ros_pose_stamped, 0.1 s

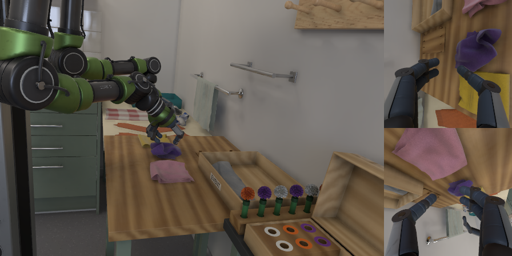R 377 54 120, 28 52 -81, -87 50 2, 44, tips 0 -31 145, 12 30 146, -12 30 146. L 414 286 126, 59 -40 -70, -77 0 -64, 34, tips 0 26 145, 12 -25 147, -12 -25 147. Camera 199 -919 455, 25 93 -28, 97 -23 10
right_pose: {position: {x: 0.3771, y: 0.0541, z: 0.1199}, orientation: {x: -0.475, y: 0.824, z: 0.163, w: 0.262}}
right_gripper: {position: 0.0437}
right_thumb: {thumb_x: 0.0000, thumb_y: -0.0308, thumb_z: 0.1449}
right_index: {index_x: 0.0115, index_y: 0.0298, index_z: 0.1464}
right_middle: {middle_x: -0.0115, middle_y: 0.0301, middle_z: 0.1465}
left_pose: {position: {x: 0.4139, y: 0.2861, z: 0.1259}, orientation: {x: -0.600, y: 0.700, z: -0.373, w: 0.099}}
left_gripper: {position: 0.0340}
left_thumb: {thumb_x: 0.0000, thumb_y: 0.0262, thumb_z: 0.1455}
left_index: {index_x: 0.0115, index_y: -0.0248, index_z: 0.1466}
left_middle: {middle_x: -0.0115, middle_y: -0.0251, middle_z: 0.1466}

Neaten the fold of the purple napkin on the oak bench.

right_pose: {position: {x: 0.3775, y: 0.0524, z: 0.1204}, orientation: {x: -0.458, y: 0.831, z: 0.178, w: 0.260}}
right_gripper: {position: 0.0436}
right_thumb: {thumb_x: 0.0000, thumb_y: -0.0305, thumb_z: 0.1449}
right_index: {index_x: 0.0115, index_y: 0.0301, index_z: 0.1464}
right_middle: {middle_x: -0.0115, middle_y: 0.0299, middle_z: 0.1465}
left_pose: {position: {x: 0.4149, y: 0.2825, z: 0.1262}, orientation: {x: -0.594, y: 0.708, z: -0.366, w: 0.109}}
left_gripper: {position: 0.0342}
left_thumb: {thumb_x: 0.0000, thumb_y: 0.0259, thumb_z: 0.1454}
left_index: {index_x: 0.0115, index_y: -0.0244, index_z: 0.1465}
left_middle: {middle_x: -0.0115, middle_y: -0.0252, middle_z: 0.1466}
